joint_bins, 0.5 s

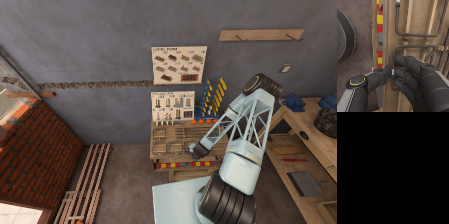R joints 42 71 23 138 17 -47 -44, 470 -91 39, 34 -4 -94, 93 -11 34, 0, tips 0 -13 175, 30 10 178, 0 11 178, -30 10 178. Torso joints 728. Base. Camera 18 190 1079, 67 -11 -74, -16 -99 0

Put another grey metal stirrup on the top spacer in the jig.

128 112 131 136 133 135 129 0 128 128 128 128 128 128 128 127 127 128 128 128 128 128 128 128
